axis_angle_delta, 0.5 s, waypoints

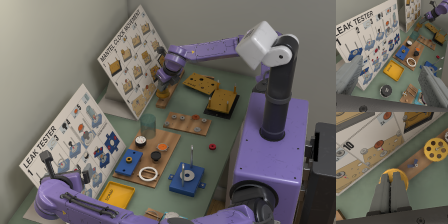R 499 -540 85, 34 -23 -91, -55 -83 0, 6. L 563 193 343, 19 -85 -50, -94 -30 16, 94. Base. Camera 51 1129 1461, 19 -73 -66, -97 -24 0

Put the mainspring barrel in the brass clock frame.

right position: -0.8 0.0 5.7; rotation: -0.01 0.07 -1.00 0.8; gripper: 0.0
left position: 0.0 0.0 0.0
